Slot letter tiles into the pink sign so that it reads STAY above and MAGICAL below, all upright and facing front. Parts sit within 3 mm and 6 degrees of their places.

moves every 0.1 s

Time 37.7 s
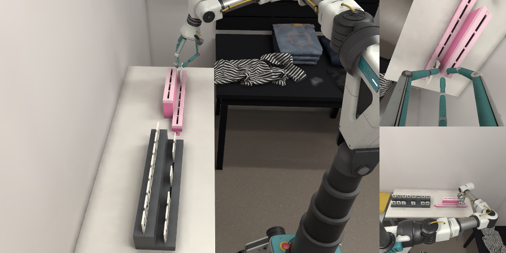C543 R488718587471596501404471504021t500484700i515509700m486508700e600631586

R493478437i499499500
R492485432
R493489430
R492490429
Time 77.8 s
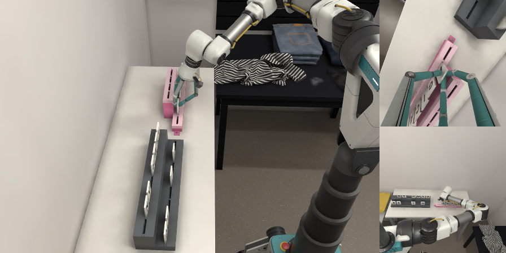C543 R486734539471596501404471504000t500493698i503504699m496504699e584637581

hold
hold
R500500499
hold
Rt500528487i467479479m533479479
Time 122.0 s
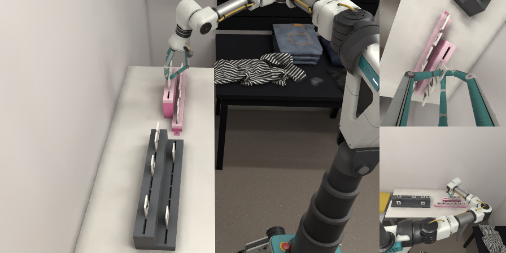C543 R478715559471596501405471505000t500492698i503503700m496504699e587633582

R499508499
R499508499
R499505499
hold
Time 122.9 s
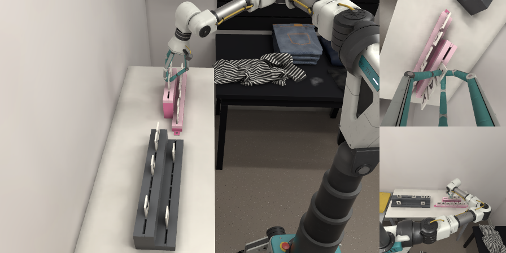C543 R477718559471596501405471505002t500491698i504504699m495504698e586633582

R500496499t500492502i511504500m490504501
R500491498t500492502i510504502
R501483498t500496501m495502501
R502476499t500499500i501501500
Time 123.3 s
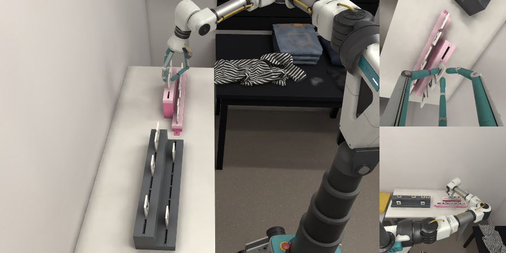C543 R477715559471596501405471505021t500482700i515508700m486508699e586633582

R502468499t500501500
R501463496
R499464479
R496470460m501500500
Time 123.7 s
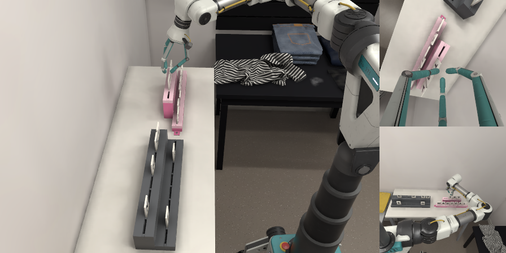C543 R477704556470596501405470505021t500483700i514508699m485508699e587631582

R494480442
R493489432e468498488
R493496428e465500485
R493499426
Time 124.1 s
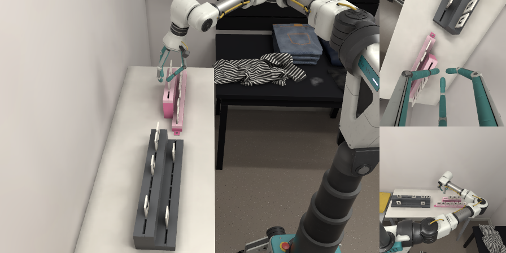C543 R474700534471596502405471505020t500483700i514508699m486508699e577631578

R493500426
R493501426
R493503427
R493505427e459505471
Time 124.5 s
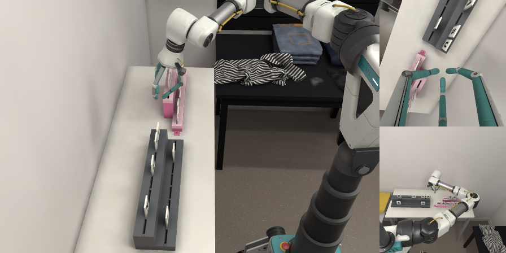C543 R471701509471596502405471505020t500483700i514508699m486508699e562632570

R494509427e459505468
R494512429e460507465
R495520435e464512465
R495528445e472515470
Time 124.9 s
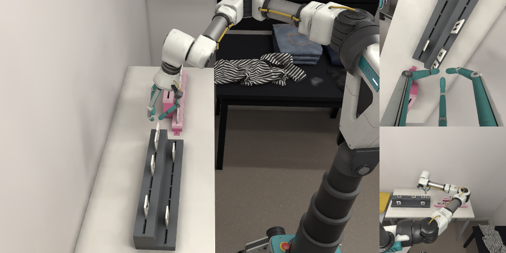C543 R469705488471596502405471505020t500483700i514508699m486508699e548635558

R498537465
R499540482
R501535495
R502527500
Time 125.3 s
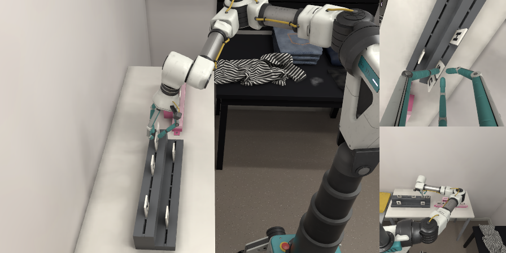C543 R468719479471596502404471505020t500483700i514508699m486508699e543641552

R501517500
R501510500
R501505499
hold
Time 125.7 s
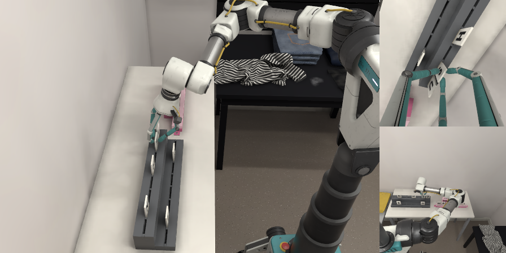C543 R468723479471596501405471505020t500483700i514508699m486508699e543643552

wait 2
Rt500503500i498499500m502499500
Rt500506500i496498500m504498500
Rm504498500
Rt500506500i496498500m504498500
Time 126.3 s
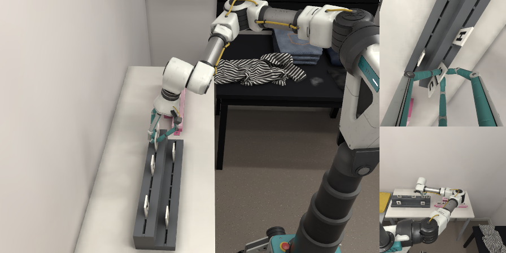C543 R468723479471596501405471505012t500488700i511507699m489506699e544643552

Rt500506500i496498500m504497500
Rt500501500i496497500m504497500
Ri496497500m505496500
Ri495496500m505496499
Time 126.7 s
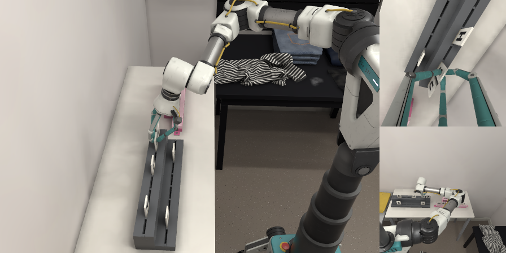C543 R468723479471596501405471505007t500489700i508505700m492505700e544643552

Rt500501499i495496500m505496499
Rt500504499i498498499m503498499
Rt500516494i485490492m517490492
Rt500527488i471482482m531482482
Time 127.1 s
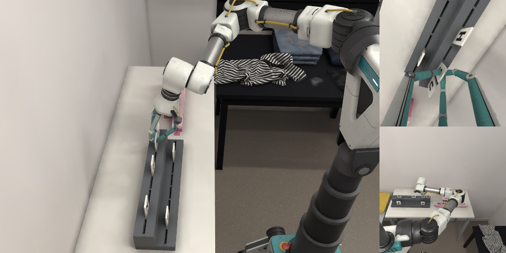C543 R468723479471596501405471505003t500490700i505504700m495504700e544643552

R501498499t500534483i462477475m539476474
R501494499
R501490499t500531485
R501485499
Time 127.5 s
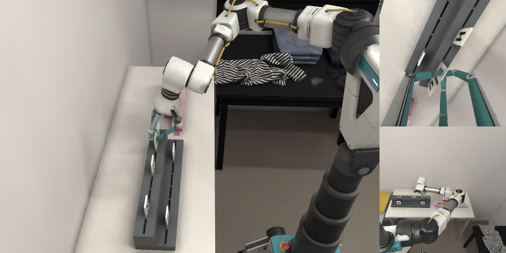C543 R468722479471596501405471505000t500493698i504504699m497504699e544643552

R501482499
R501476499
R501469499e501485504
R501457500e500480503
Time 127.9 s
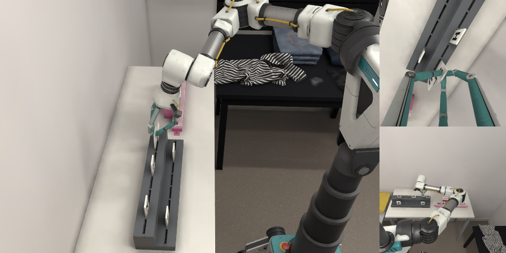C543 R468715479471596501405471505000t500493698i504504699m497504699e544640552

R501448503e502474506
R503445515
R506449530500499499500
R509460548
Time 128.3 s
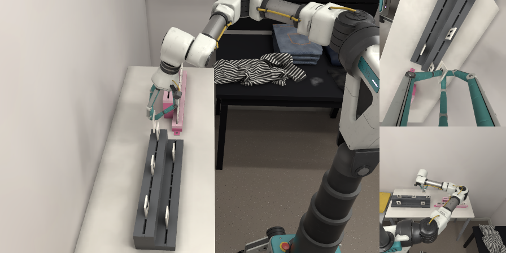C543 R469698484470596501405470505000t500493698i504504699m497504699e546632556

R510472559
R511484565
R511492566e545496535
R511500567
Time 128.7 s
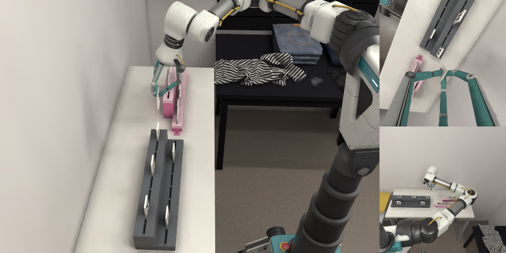C543 R472691505471596501404471504000t500493698i504504699m497504699e559629568

R511507566
R511515565
R510520563
R510525560
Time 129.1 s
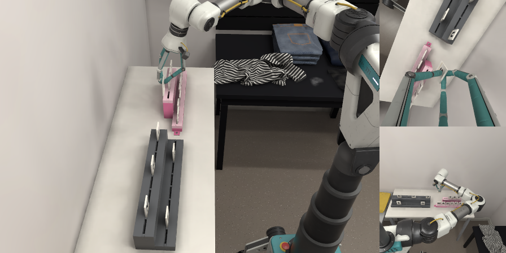C543 R475696527471596501404471504000t500493698i504504699m497504699e573630576

R509527555
R508528543
R506528531
R504525516
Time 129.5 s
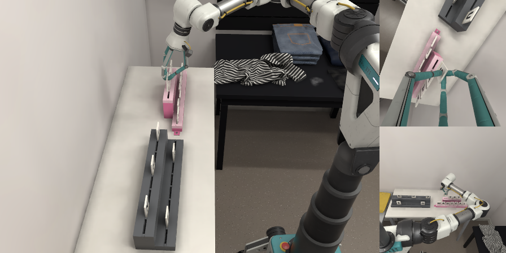C543 R477705544471596501404471504000t500493698i504504699m497504699e582632580

R502520507
R502513500
R501508499
hold
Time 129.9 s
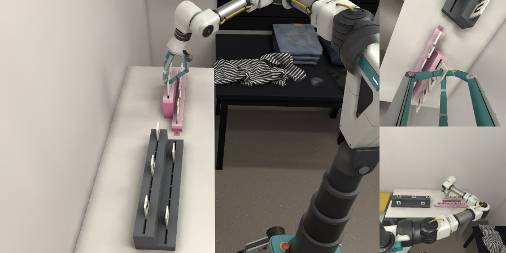C543 R477711546471596501404471504000t500493698i504504699m497504699e583633581

hold
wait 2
R500499498
R500501498500501500500
R500505498
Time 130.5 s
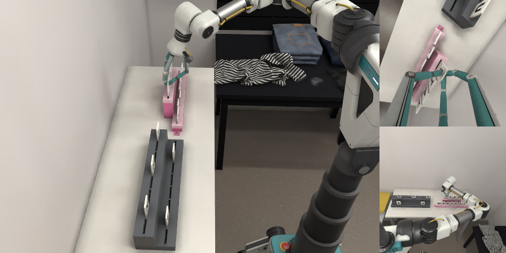C543 R477712546471596501404471504000t500493698i504504699m497504699e583633581

R501509499
R501510499
R500510499
R499509499
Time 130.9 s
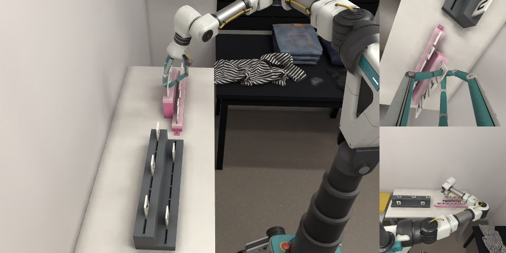C543 R477716546471596501404471505000t500493698i504504699m497504699e582634580

R499508499
R500505499
hold
hold
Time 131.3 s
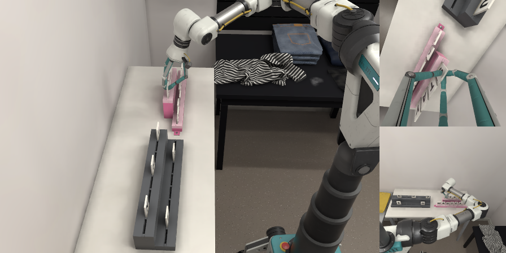C543 R477718546471596501404471505000t500493698i504505699m497505699e581635580

Rt500530486m537476476
R500501499t500521491i474482484m527482484
R500500499t500504498i494494495m506494495
R500499499t500492501i509502500m491502500
R500496499t500491502i510504501m489504501
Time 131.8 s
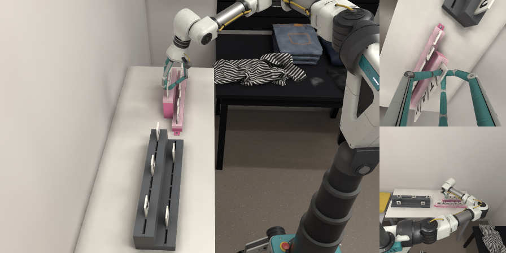C543 R476718546471596501404471505004t500490698i505505698m495505698e581635580

R501491499t500492502
R501483499e501494501
R502477499t500499500e503490502
R504472499t500501500e504491502
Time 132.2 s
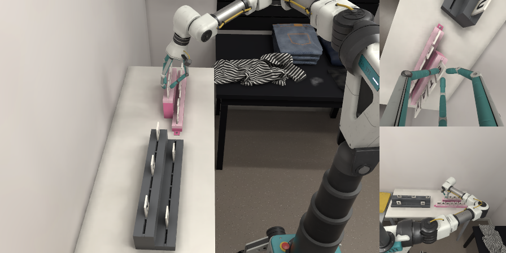C543 R476714546471596501404471505021t500482700i514508700m486508700e582633580

R507471499
R513473498
R517478498
R517485497
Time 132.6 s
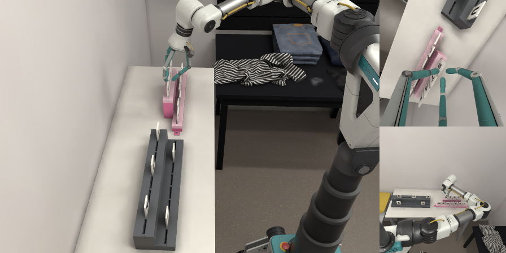C543 R479706546471596501404471505020t500483700i514508700m486508700e585631582

R515490498
R511494498
R508496499
hold
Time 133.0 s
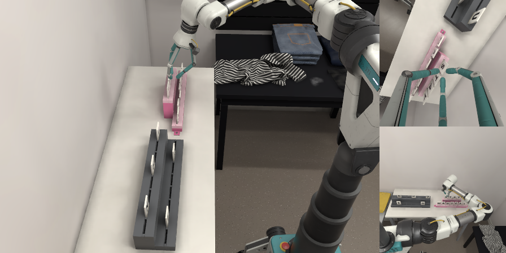C543 R483703546471596501404471505020t500483700i514508700m486508700e588631583

hold
hold
hold
R505497498t500498500i502501500m498501500
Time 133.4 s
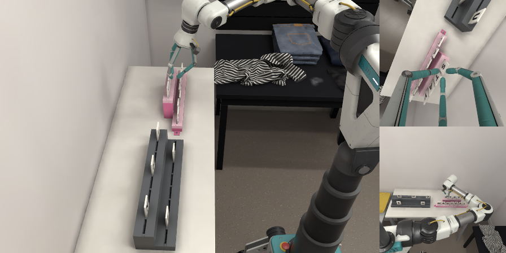C543 R484703546471596501404471505020t500483700i514508700m486508700e588631583

R510496498t500493500i507504500m494503500
R519493498t500488500i511506500m489506500
R526490497t500484500i514508500m486508500
R530489498500500501500t500483500i515508500m485509500
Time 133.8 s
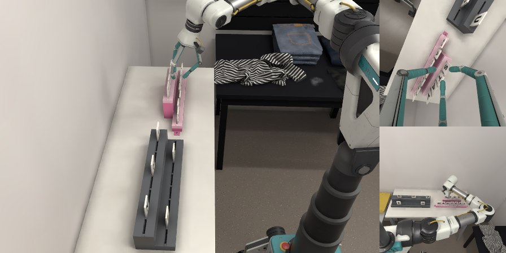C543 R488702545471596501404471505045t500471700i525514700m475514700e592630584

R530489497t500483500i515509500m485509500
R524491498
R518493498
R512495498i502501500
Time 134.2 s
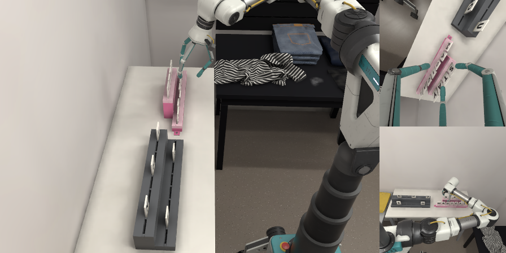C543 R496699545470595501405470505078t500454700i539523700m461523700e600629586

R508496498
R505497498
hold
hold
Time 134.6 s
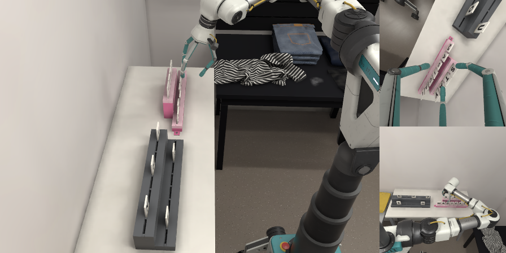C543 R499698545470596501405470505079t500454700i540523700m460523700e602629586

hold
hold
hold
hold
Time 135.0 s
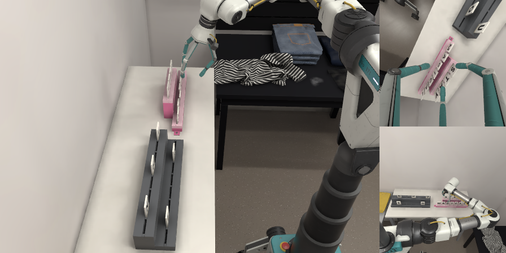C543 R499698545471596501405470505079t500454700i540523700m460523700e602629586

hold
hold
hold
hold
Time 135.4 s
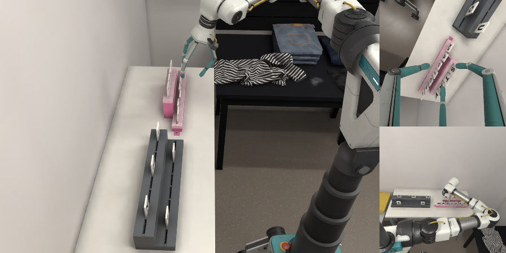C543 R499698545471596501405471505079t500454700i540523700m460523700e602629586

done
